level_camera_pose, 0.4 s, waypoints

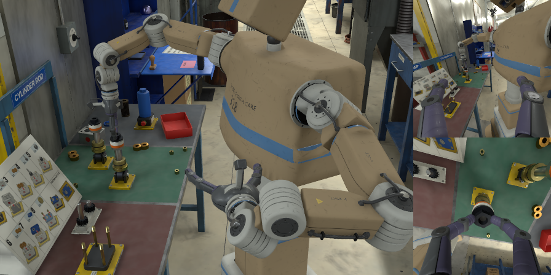R -367 792 1590, 0 100 0, -7 -1 100, 27, tips 0 -21 145, 0 23 146. L 20 529 867, -18 7 98, 98 6 17, 126, tips 0 75 146, 0 -74 147. Base. Camera 1013, -1 46 89, 100 3 0
R408698648500600500493499600027t500500500i500500500 L505632467482507598598506517126t500500500i500500500 B500500500

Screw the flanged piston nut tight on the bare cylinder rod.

R408698648500600500566499575009t500529485i500457476 L505632467482507598598506518126
